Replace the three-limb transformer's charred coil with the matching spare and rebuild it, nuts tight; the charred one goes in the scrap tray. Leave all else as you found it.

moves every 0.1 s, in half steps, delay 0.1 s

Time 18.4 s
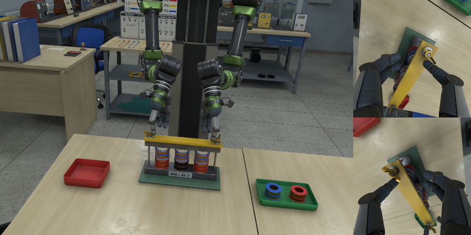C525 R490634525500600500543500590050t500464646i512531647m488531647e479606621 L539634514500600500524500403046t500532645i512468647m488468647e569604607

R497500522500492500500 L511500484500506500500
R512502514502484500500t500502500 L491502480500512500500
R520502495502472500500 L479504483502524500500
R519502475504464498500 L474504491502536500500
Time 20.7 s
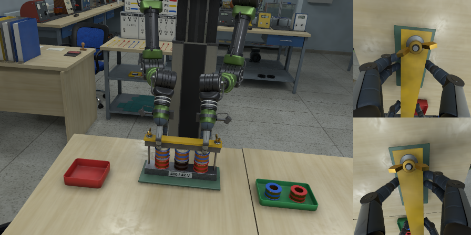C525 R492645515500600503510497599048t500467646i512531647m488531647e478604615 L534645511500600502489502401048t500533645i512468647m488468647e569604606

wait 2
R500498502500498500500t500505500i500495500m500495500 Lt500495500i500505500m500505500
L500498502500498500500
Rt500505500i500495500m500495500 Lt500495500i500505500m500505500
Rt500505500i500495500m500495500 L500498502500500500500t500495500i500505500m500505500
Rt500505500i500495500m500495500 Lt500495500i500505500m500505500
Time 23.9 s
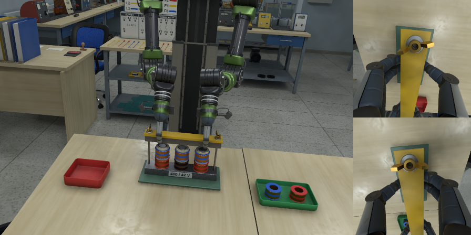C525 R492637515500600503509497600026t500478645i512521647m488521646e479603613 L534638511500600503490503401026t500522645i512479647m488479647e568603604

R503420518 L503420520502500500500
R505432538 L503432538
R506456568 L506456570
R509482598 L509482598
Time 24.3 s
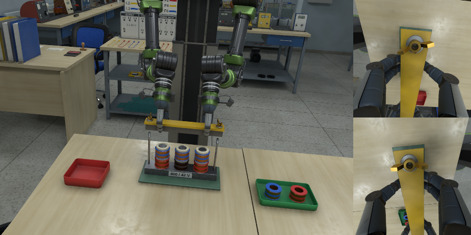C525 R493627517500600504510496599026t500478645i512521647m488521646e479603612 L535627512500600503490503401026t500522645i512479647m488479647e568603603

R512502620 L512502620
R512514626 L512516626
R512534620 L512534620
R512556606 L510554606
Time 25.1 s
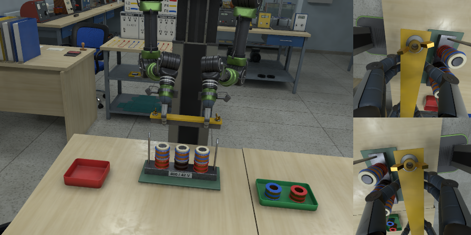C525 R496641549500600504510496599026t500478645i512521647m488521646e473610644 L538641544501600504490504401026t500522645i512479647m488479647e580610633

R500618508 L500620508
R500618504 L500618504
R500610504 L500608504
R500596504 L500596504
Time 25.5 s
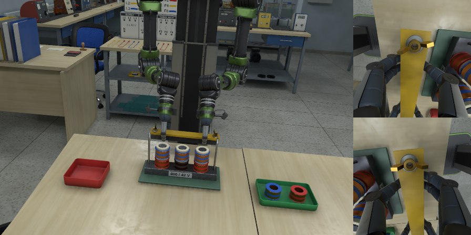C525 R496659550500600504510496599026t500478645i512521647m488521646e472610647 L538659545501600504490504401026t500522645i512479647m488479647e582610636

R500572504 L500574504
R502552504 L502552504
R502536502 L502536502t500480492i500517493m500517493
R500528502 L500526502
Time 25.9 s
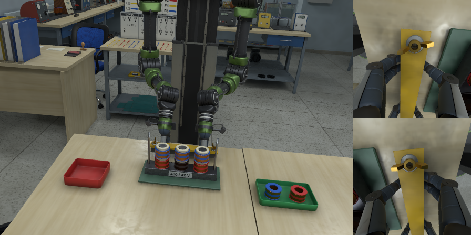C525 R496674550500600504510496599026t500478645i512521647m488521646e472610648 L538675546501600504490504401026t500522645i512479647m488479647e582610636

R500516502 L500516502
hold
hold
hold
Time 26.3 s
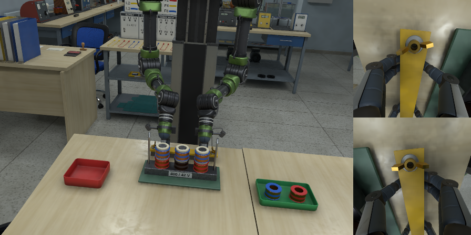C525 R496677550500600503510497599026t500478645i512521647m488521647e472610647 L538678545500600503490503401026t500522644i512479647m488479647e582610636

R500494500500500500500 L500494500500500500500
Rt500519493i500482493 Lt500481493
hold
hold
R500492502 L500492502
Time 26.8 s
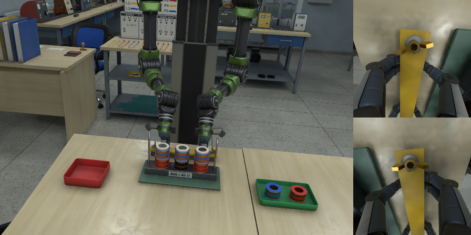C525 R496677550500600503510497599026t500478645i512521647m488521647e472610647 L538678545500600503490503401026t500522644i512479647m488479647e582610636

hold
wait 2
R500494502 L500494502t500482494m500517494
R500502502t500509497i500491497m500492497 L500502502t500491497i500508497m500508497
R500504504502498500500t500499500i500501500m500501500 L500506504502498500500t500500499i500499500m500499500
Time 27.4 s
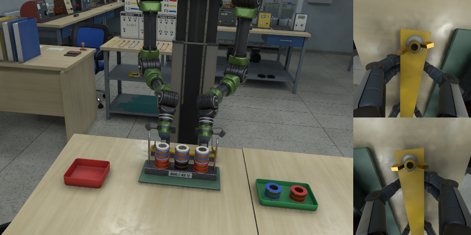C525 R496677550500600503510497599026t500478645i512521647m488521647e472610647 L538678545500600503490503401027t500522645i512479647m488479647e582610636

Rt500498500i500502500m500502500 L500506504502500500500t500502500i500498500m500498500
R500504502502500500500t500497500i500502500m500502500 Lt500503500i500498500m500498500
Rt500496500i500503500m500503500 Lt500504501i500497500m500497500
Rt500490501i500509500m500509500 Lt500511501i500491500m500491500
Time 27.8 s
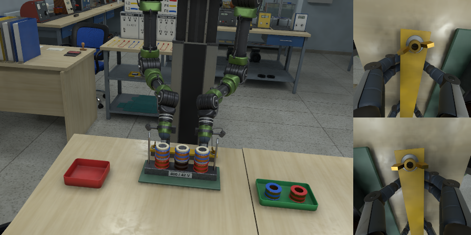C525 R496677550500600503510497599031t500477644i512525647m488525647e472610647 L538678546500600503490503401030t500523644i512476647m488476647e582610636

Rt500478501i500518499m500516500 Lt500520501i500483499m500483499
R500498504t500474501i500517500m500515500 L500500504t500522501i500486500m500486500
R500472504t500475500i500510500 L500472502t500521501i500493500m500493500
R500438502t500482499 L502436502t500515500
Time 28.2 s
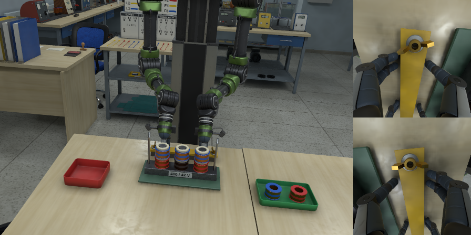C525 R496677550500600503510496599070t500453645i512541647m488540647e472610647 L538677546500600503490503401065t500543645i512461647m488461647e582610636

R500400502t500499500 L502394502t500501500
R500376502t500508501 L502370504t500493500
R504366498t500510501 L504358500t500491501
R509364484500502500500 L506356492500498500500
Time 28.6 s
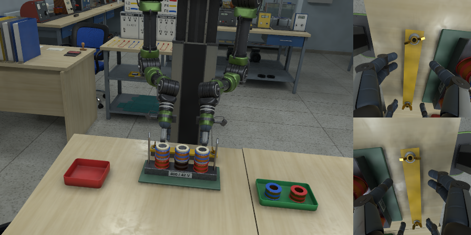C525 R496662550500600504510496599072t500452645i512542647m488541647e472610648 L538661546500600503490503401065t500544645i512462647m488462647e582610637

R521380457500508500500t500503500 L517360473500492500500t500497500
R532402431500518500500t500502500 L530372453500484500500
R545430406498524500500 L546394428498476500500
R554454390498528500500 L561420408498468498500
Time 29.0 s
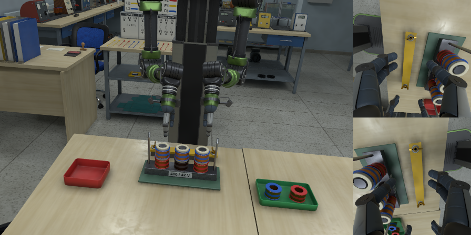C525 R500642540501600503517497598067t500457646i512542647m488541647e477609634 L542637539500600503497503400061t500539645i512462647m488462647e578610628

R558470382496530502500 L570446393496464498500
R558484380496530502500 L574468387496462498500
R554502390494528502500 L566486398496466498500
R547524404496524500500 L555494416496472498500
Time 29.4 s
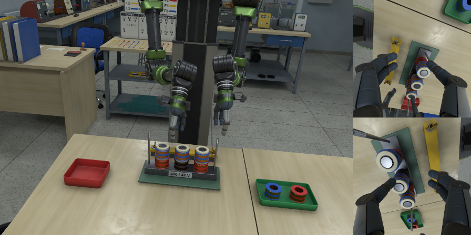C525 R510639521500600502533498594067t500457646i512542647m488541647e485603615 L553631521500600501517501401061t500539645i512462647m488462647e575607614

R532552437496516500500 L534498449
R515572467 L517498475
R504572492
R500556500 L500498502498498500500
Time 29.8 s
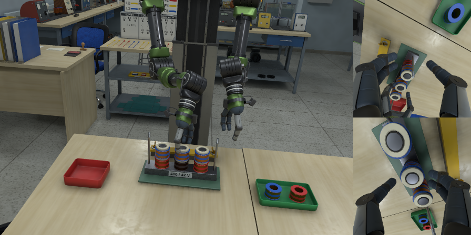C525 R514649512500600501540499592067t500457646i512542647m488541647e488600608 L558631514500600500524500403061t500539645i512462647m488462647e575606610

R498534502 L498498502
hold
R498506502
hold
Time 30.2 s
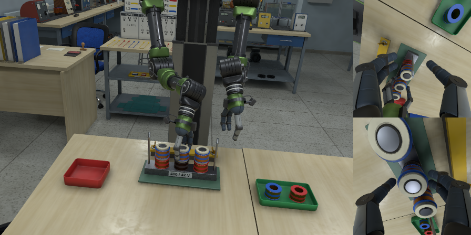C525 R514654512500600500540500592067t500457646i512542647m488541647e488600609 L558631514500600500525500403061t500539645i512462647m488462647e575606610

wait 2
Rt500505500i500495500m500495500
R500498502
Rt500505500m500495500
Rt500505500i500495500m500495500
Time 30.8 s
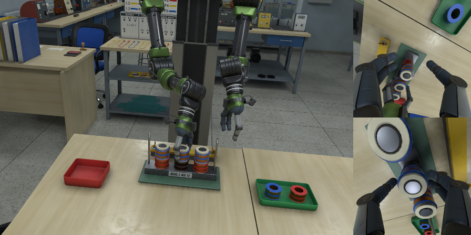C525 R514654512500600500540500592059t500461646i512538647m488538647e488600609 L558631514500600500525500403061t500539645i512462647m488462647e575606610

Rt500505500i500495500m500495500
Rt500505500i500495500m500495500
Rt500501500i500499500m500499500
Rt500505499i500496499m500496499
Rt500509498i500493498m500493498
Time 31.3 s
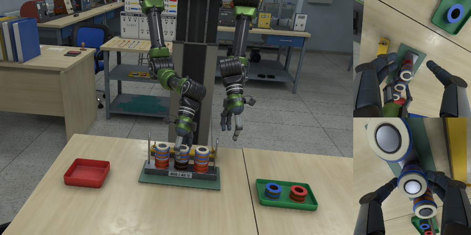C525 R514654512500600500540500592052t500466645i512535647m488534647e488600609 L558631514500600500525500403061t500539645i512462647m488462647e575606610

R500492502t500512497i500491498m500491498
R500462502
R498426502i500490499m500491499
R496390502i500490498
R488368506 L498492504
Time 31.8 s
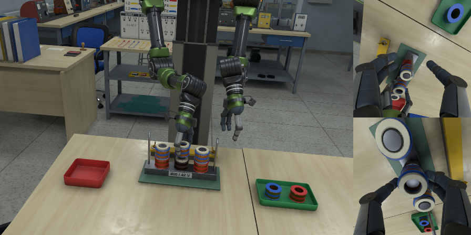C525 R513645512500600500540500592051t500466645i512534647m488534647e488600608 L558631514500600500525500403061t500539645i512462647m488462647e575606610

R463372517500502500500 L494466502
R431388530 L480440501
R400426546502504500500 L442448500500502500500
R380456552502504500500 L400474500
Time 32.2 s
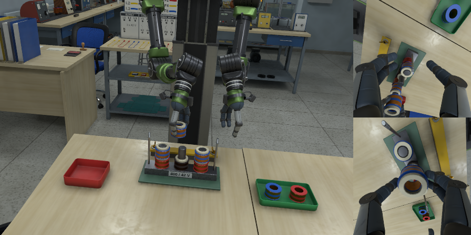C525 R505627516500600500541500591051t500466645i512534647m488534647e486601609 L555624514500600500524500403061t500539645i512462647m488462647e573605607

R368480559502506500500 L368502499500504500500
R366492559 L356516497500504500500
R366502559500506500500 L354526497500504500500
R370512559 L358536497500504500500
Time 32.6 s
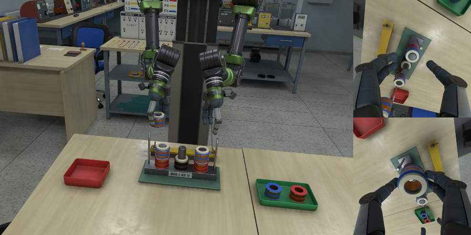C525 R483625525501600500543500590051t500466645i512534647m488534647e477605618 L533626513500600500522500403061t500539645i512462647m488462647e565602602

R376534556500506502500 L378554498
R388558550 L402574499
R411586541 L438594500
R435606530500502500500 L466608501
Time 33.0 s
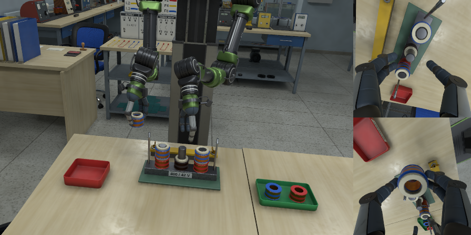C525 R466631532500600500546500589051t500466645i512534647m488534647e473608626 L516635513501600500521500402061t500539645i512462647m488462647e559600600

R461616521 L486612502
R476618513 L496610502
R490616508 L500590502
R496616506 L502566502
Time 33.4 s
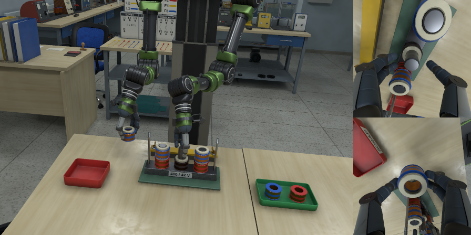C525 R459653535501600501546499589051t500466645i512534647m488534647e472609636 L513655512501600500521500402061t500539645i512462647m488462647e558600601

R500610504 L502538502
R500602504
R500582502
R502562502
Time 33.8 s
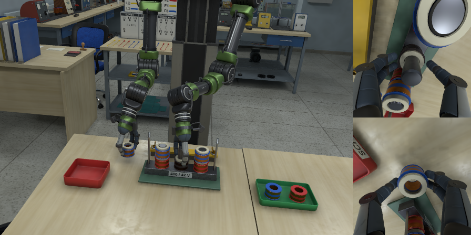C525 R458669536501600501546499589051t500466645i512534647m488534647e472610637 L513660512500600500521500402061t500539645i512462647m488462647e558600601

R502534502
hold
hold
hold
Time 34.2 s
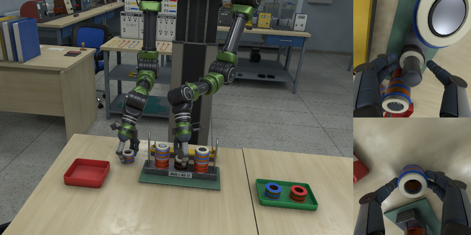C525 R458675536501600500546499589051t500466645i512534647m488534647e472610637 L513660512500600500521500402061t500539645i512462647m488462647e558600601

hold
hold
L502498502
L504498502
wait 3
